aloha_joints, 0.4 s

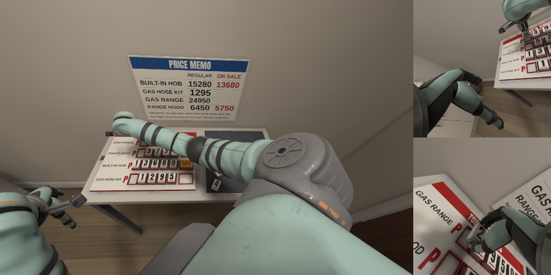R joints 48 15 -23 60 26 -100 101, 621 -219 60, -1 0 -100, 71 -70 0, 36, tips 13 15 105, 18 63 105, 3 63 105. L joints 26 -7 -21 131 57 -165 92, 397 83 218, 0 0 -100, -100 0 0, 81, tips 13 10 103, 18 -89 104, 3 -90 105. Torso joints 305. Base. Head -47 47. Camera 82 -58 631, 42 -50 -76, -73 -69 5
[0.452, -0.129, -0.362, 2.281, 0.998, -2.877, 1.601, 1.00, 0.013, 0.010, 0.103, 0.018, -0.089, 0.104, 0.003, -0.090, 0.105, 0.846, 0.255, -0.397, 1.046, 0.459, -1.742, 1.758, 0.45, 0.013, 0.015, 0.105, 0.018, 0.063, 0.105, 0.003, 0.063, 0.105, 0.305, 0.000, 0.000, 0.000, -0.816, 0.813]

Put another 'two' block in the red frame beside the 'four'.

[0.452, -0.129, -0.361, 2.280, 0.999, -2.877, 1.601, 1.00, 0.013, 0.010, 0.103, 0.018, -0.089, 0.104, 0.003, -0.090, 0.105, 0.853, 0.247, -0.407, 1.012, 0.443, -1.704, 1.766, 0.26, 0.014, 0.022, 0.103, 0.018, 0.058, 0.104, 0.004, 0.061, 0.104, 0.305, 0.000, 0.000, 0.000, -0.816, 0.813]
